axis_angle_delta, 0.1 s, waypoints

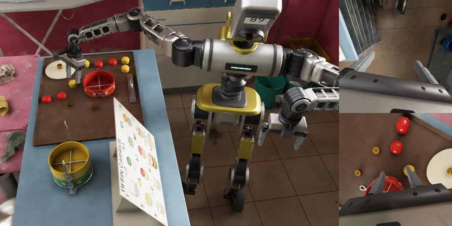R -36 -738 90, 20 -13 -97, -56 -83 -1, 56. L 379 137 265, 0 0 -100, 0 100 0, 110. Base. Camera 1161 -170 1189, -68 -6 -73, -12 99 3

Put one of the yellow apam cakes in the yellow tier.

right position: -3.1 -2.8 -2.9; rotation: -0.11 -0.11 0.99 8.7
left position: 0.0 0.0 0.0
base: 0.0 0.0 0.0
